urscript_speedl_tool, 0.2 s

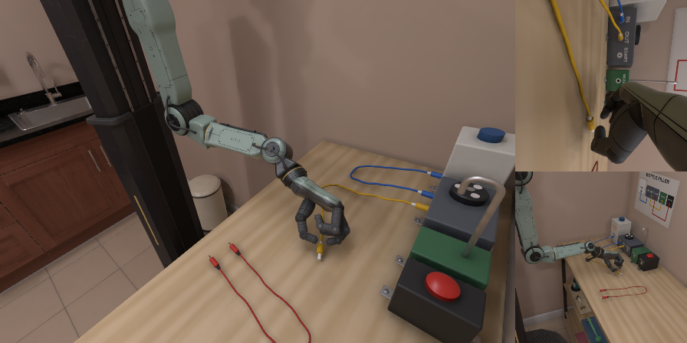R 108 491 392, -16 64 -75, 97 -4 -24, 7, tips 22 38 129, 24 76 131, 8 52 89, -14 48 79. Base. Camera 520, -5 56 83, 100 9 0

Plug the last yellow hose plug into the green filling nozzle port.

speedl(in_tool([0.043, 0.001, 0.032, 0.03, 0.00, 0.02]), a=5)
rq_move(238)
set_thumb([0.000, 0.000, 0.000])
set_index([0.000, 0.000, 0.000])
set_middle([0.000, 0.000, 0.000])
set_ring([0.000, 0.000, 0.000])
set_base([0.000, 0.000, 0.00])
